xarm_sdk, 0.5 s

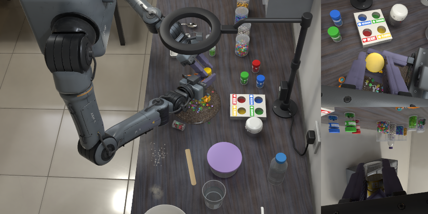R 393 104 124, 58 78 -22, -81 56 -17, 28. L 382 105 157, 65 -29 -71, -41 -91 -1, 31. Base. Camera 421 -1015 1498, -12 57 -81, 99 10 -8
right.set_servo_cartesian([393.0, 104.0, 123.8, -142.6, 73.9, -88.1])
right.set_gripper_position(258)
left.set_servo_cartesian([381.8, 104.6, 157.2, -179.4, -45.1, -24.6])
left.set_gripper_position(282)
base.move(0.0, 0.0, 0.0)

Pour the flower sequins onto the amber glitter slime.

right.set_servo_cartesian([393.3, 102.7, 120.8, -143.3, 73.5, -89.4])
right.set_gripper_position(538)
left.set_servo_cartesian([380.9, 104.0, 158.6, -179.8, -45.0, -24.4])
left.set_gripper_position(8)
